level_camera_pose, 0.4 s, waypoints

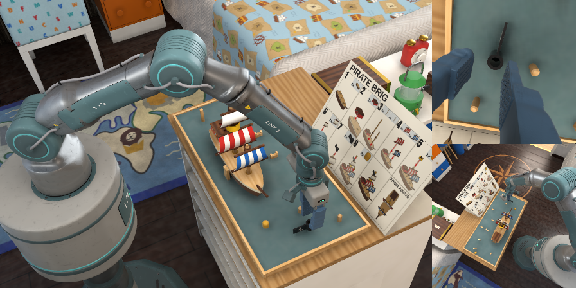R 140 1076 759, 0 100 0, -33 0 94, 34. Base. Camera 1152, -7 72 69, 99 10 0
R535769440500600500467500594034 B500500500

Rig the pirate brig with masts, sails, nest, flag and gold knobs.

R535780439
